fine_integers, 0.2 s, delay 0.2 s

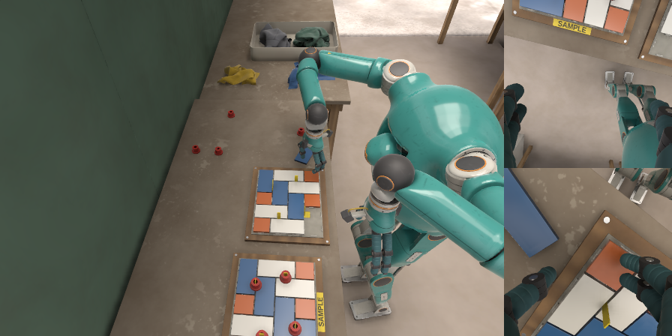R 345 -138 67, 2 -4 -100, -45 89 -5, 66, tips 0 -42 146, 12 41 147, -12 41 146. L 322 346 284, 0 0 -100, 0 -100 0, 126, tips 0 75 145, 12 -74 147, -12 -74 147. Base. Camera 600 754 995, -3 -69 -72, -99 9 -5
34507,-13846,6723,-7276,30429,-738,6640,0,-4226,14568,1152,4114,14672,-1151,4134,14644,32185,34611,28442,-31413,15,19,12610,0,7514,14545,1152,-7403,14656,-1152,-7404,14656,0,0,0

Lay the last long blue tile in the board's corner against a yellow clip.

33583,-21076,6124,-11841,29104,-292,6682,0,-4256,14569,1151,4115,14681,-1151,4112,14652,32176,34601,28440,-31399,16,24,12610,0,7514,14544,1151,-7403,14656,-1152,-7404,14656,-4,6,-1
